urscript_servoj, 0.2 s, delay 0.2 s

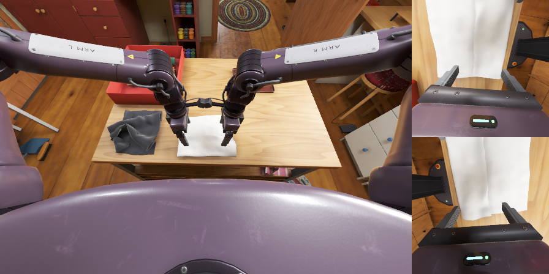R joints 106 30 -118 111 -59 11 81, 392 -71 85, -7 14 -99, 100 0 -7, 100. L joints 106 31 -119 112 -59 11 80, 393 77 85, -7 -14 -99, -100 0 7, 100. Torso joints 709. Base. Head 0 63. Camera 98 0 603, 46 0 -89, 0 -100 0
servoj([1.8424, 0.5165, -2.0678, 1.9428, -1.0286, 0.1978, 1.4096]) # right
rq_move(24) # right
servoj([1.8442, 0.5350, -2.0722, 1.9494, -1.0308, 0.1941, 1.4000]) # left
rq_move(23) # left
set_torso([0.709])
set_base([0.000, 0.000, 0.0000])
set_head([-0.0005, 1.0995])

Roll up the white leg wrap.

servoj([1.8568, 0.5379, -2.0712, 2.0210, -1.0134, 0.0989, 1.4496]) # right
servoj([1.8564, 0.5575, -2.0707, 2.0240, -1.0211, 0.1005, 1.4357]) # left
set_base([0.000, 0.000, -0.0002])
